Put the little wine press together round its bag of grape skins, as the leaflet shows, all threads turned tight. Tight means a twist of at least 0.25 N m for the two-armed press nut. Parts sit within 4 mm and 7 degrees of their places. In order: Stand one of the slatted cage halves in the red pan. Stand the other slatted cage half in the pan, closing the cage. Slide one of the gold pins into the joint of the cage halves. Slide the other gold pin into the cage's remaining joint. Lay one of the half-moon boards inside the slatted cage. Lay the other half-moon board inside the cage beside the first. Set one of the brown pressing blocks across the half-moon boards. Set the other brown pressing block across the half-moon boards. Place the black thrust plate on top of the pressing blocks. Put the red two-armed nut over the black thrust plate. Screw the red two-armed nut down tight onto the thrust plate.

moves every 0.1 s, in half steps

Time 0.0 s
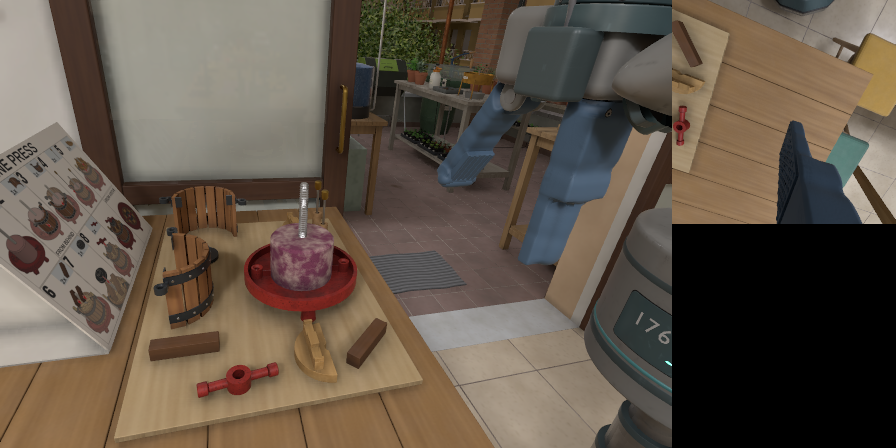C526 R541531308500600500537500407090e619428348

R502498501
E504490
E513464
E523433
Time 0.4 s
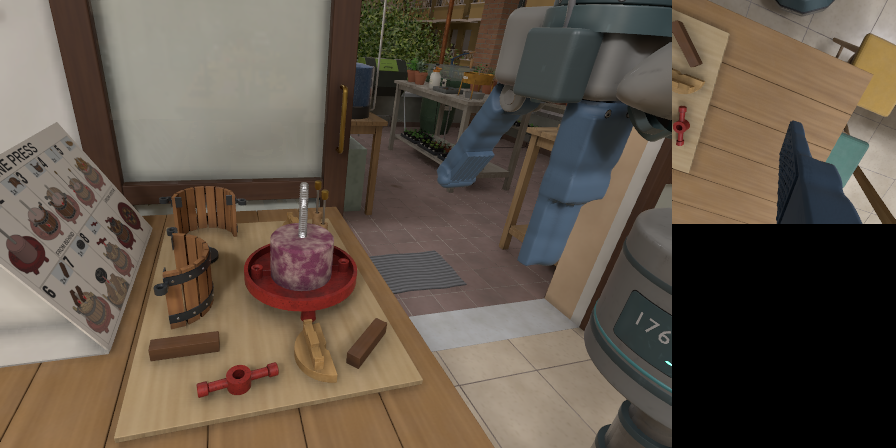C526 R541531308500600500537500407090e619428348

E531410
E533407
E526426
hold
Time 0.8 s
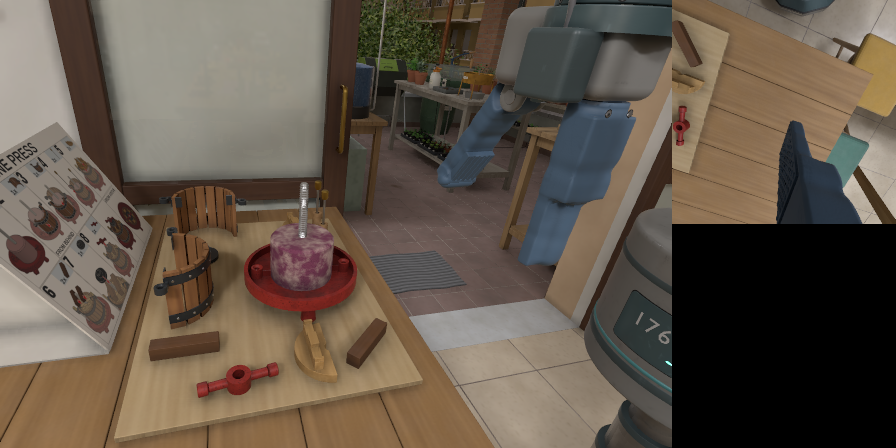C526 R541531308500600500537500407090e619428348

hold
hold
hold
hold
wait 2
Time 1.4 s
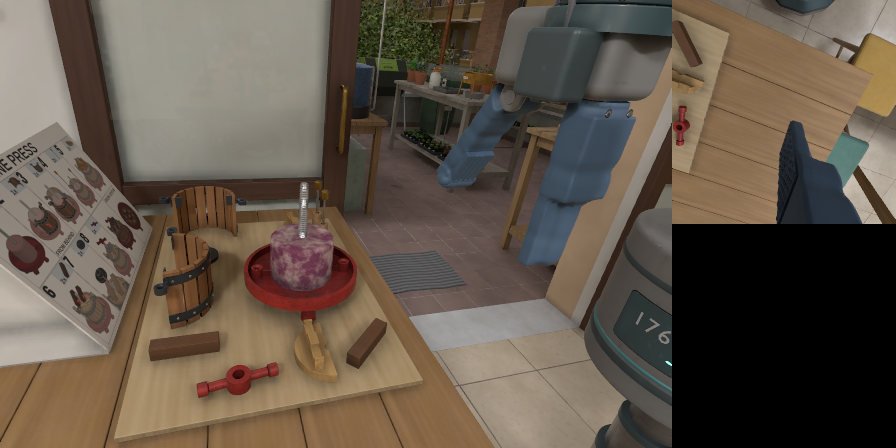C526 R541531308500600500537500407090e619428348

B500498500
B502492500
B504482500
B507472500
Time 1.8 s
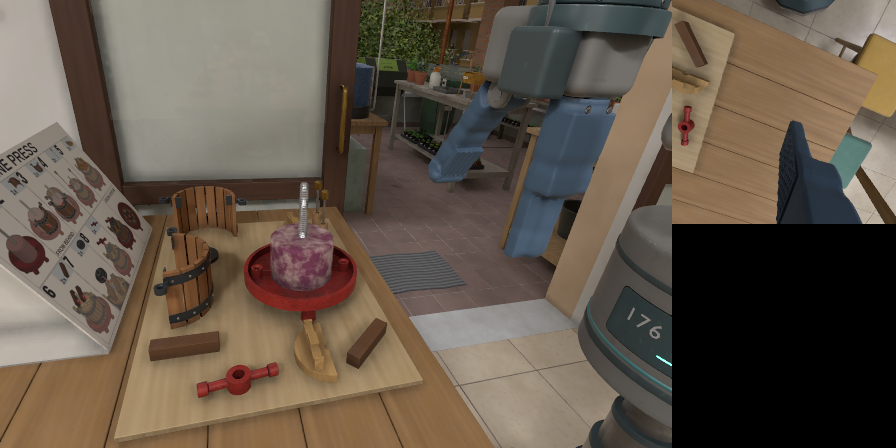C526 R538531312500600500537500407090e616428351

B509463500
B510455500
B512447500
B513441500
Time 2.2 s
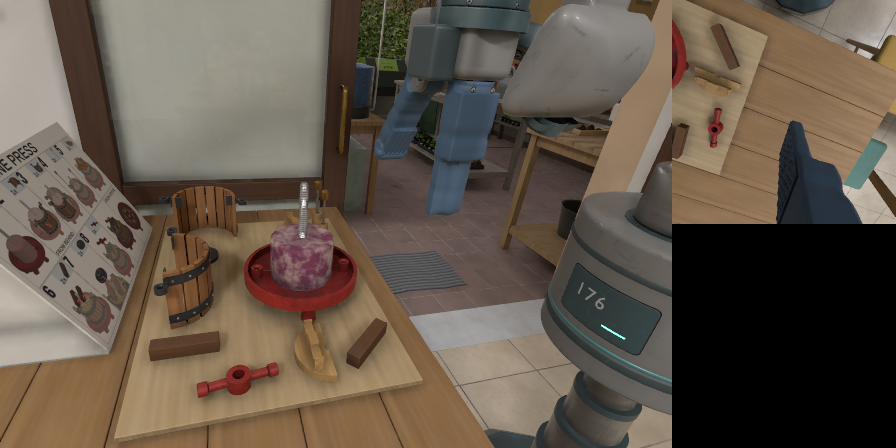C526 R526531330500600500537500407090e605428367

B514437500
B515435501
B516434501
B515435500
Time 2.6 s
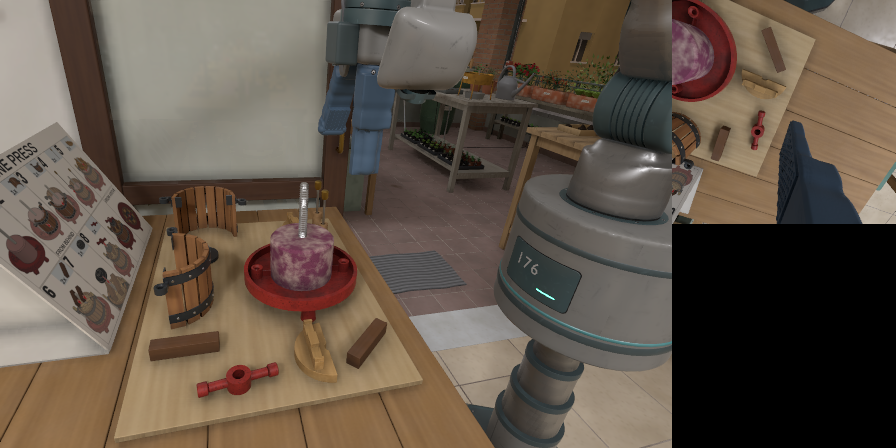C526 R510531353500600500537500407090e589428390

B514436500
R504496501 B514440500
B513445500
B511452500
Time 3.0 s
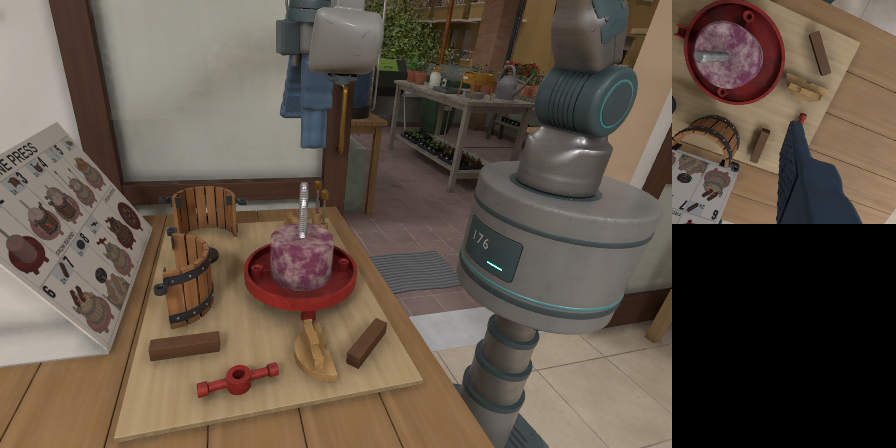C526 R495531375500600499537500407090e574428412

B509459500
B507468500
B505478500
B503488500
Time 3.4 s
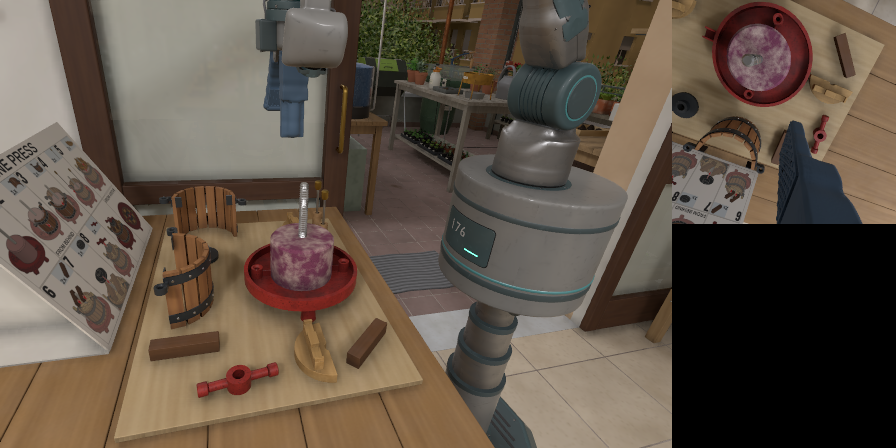C526 R488531386500600499537499407090e566428425

hold
hold
hold
hold
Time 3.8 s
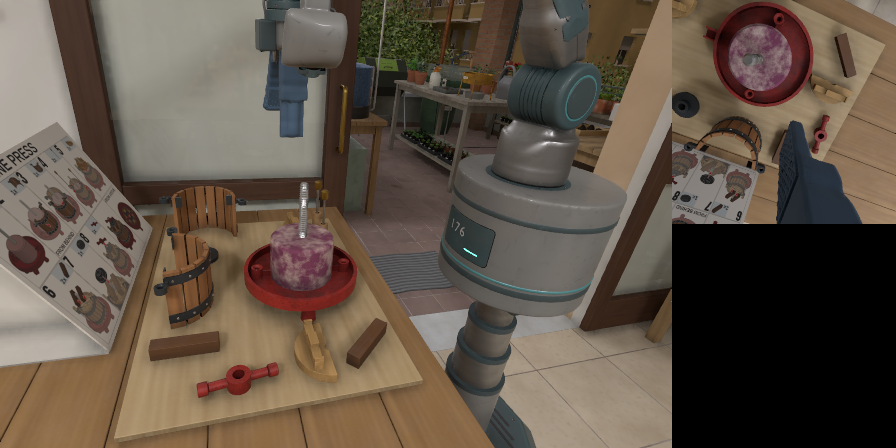C526 R488531385500600500537500407090e565428425

hold
R492500503500490500460
R483508504500476500460
R466538507500454500460
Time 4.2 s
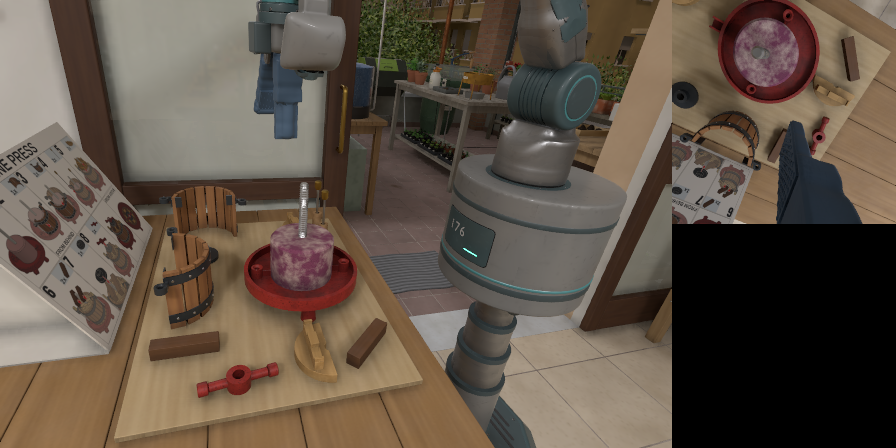C526 R485532386500600500549500413076e563429425

R450572511500436500460
R438594512500424500466
R436602514499418502500
R437604513498416501500
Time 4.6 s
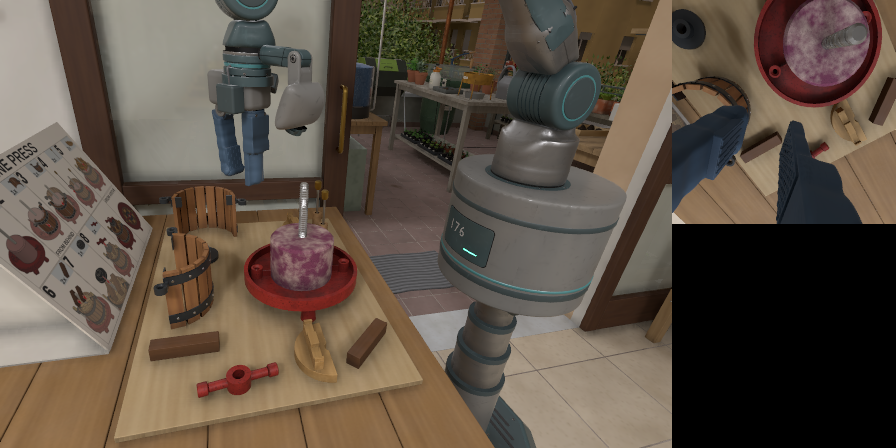C526 R471553388500600500589499454030e549440422

R438602513498416501500
R436602512499416503500
R437598514499420502500
R451578510500436502500
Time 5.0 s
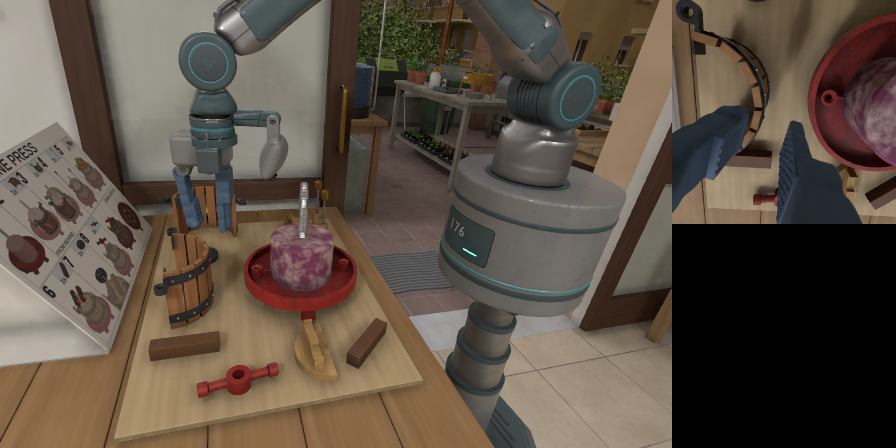C526 R457575391501600499599499512030e533457420

R465552508500456502500
R485524504499476504500
hold
hold
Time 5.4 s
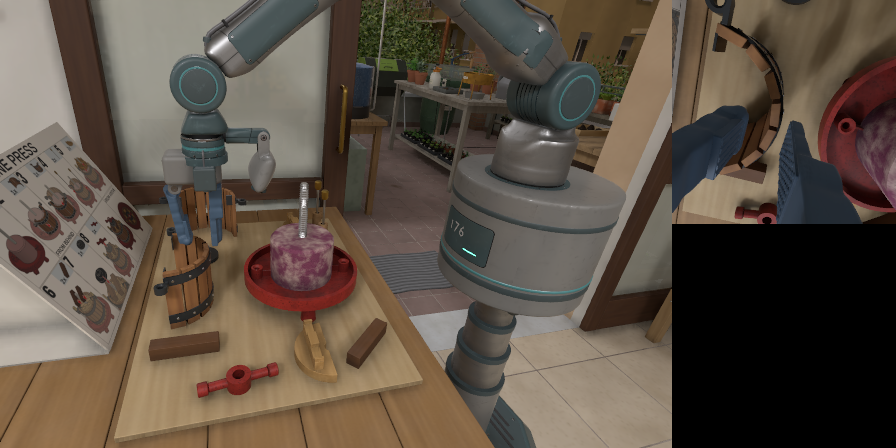C526 R454580391500600499596501528030e529463419

hold
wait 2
R502496501
R504494501
hold
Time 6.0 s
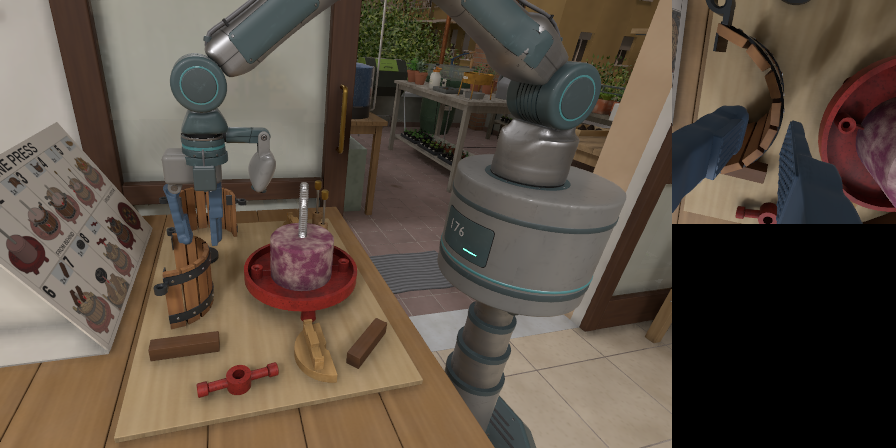C526 R454580391499600499596501527030e529463419

hold
hold
R502522501
R500542500
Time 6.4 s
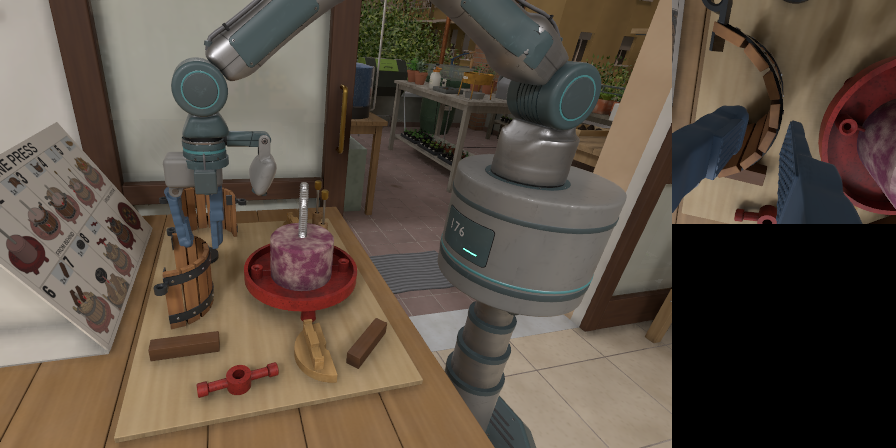C526 R454583391500600499596500527030e529464419

R499550498
R497542497500502500500
R500522500
R502506501
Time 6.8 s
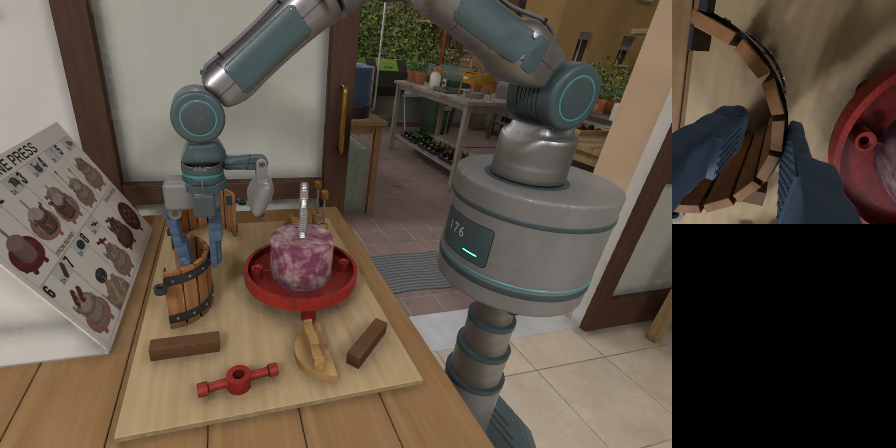C526 R453591391500600500596500526030e526470418

hold
R502496501500500500477
R502496501
hold
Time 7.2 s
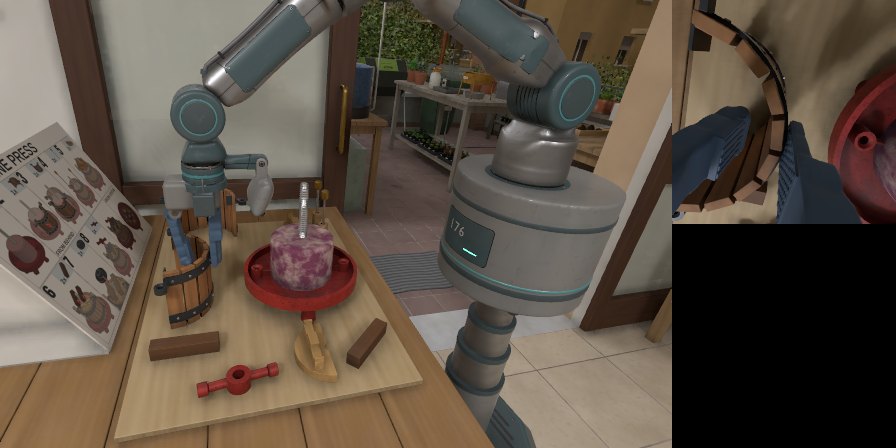C526 R453591391500600500596500526020e526470418

hold
hold
hold
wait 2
R502472499
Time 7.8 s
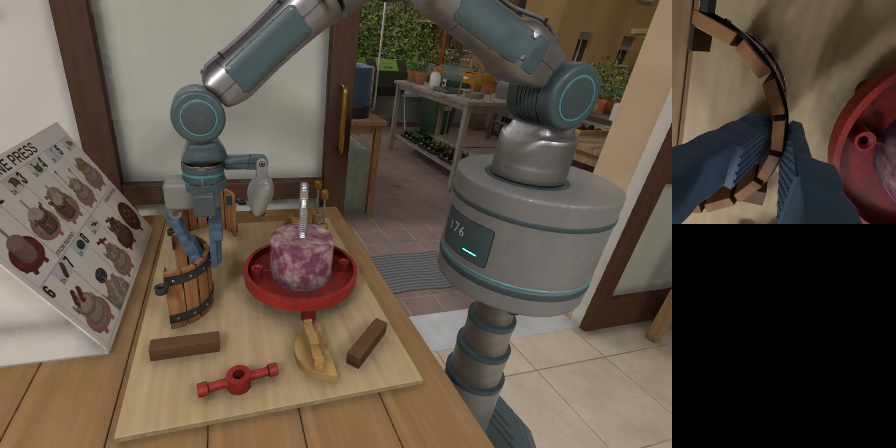C526 R453591391500600500596500526011e526470418

R506444493500504500500
R515426475499518502500
R526426455502532500500
R534430434502548500500
